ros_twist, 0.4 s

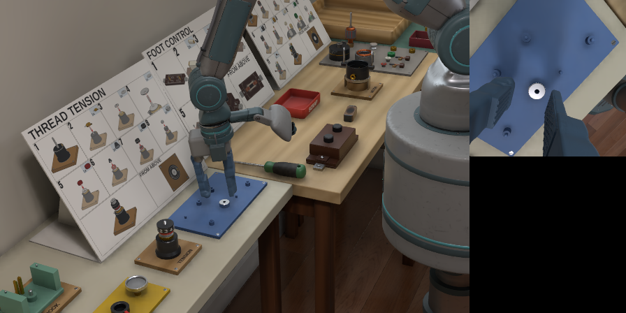R 455 218 53, -6 -12 -99, -87 -49 11, 39. Camera -345 1442 915, 47 -74 -47, -86 -51 -5

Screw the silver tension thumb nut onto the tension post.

twist: {linear: {x: -0.002, y: -0.004, z: -0.031}, angular: {x: 0.06, y: 0.18, z: 0.00}}
gripper: {position: 0.039}
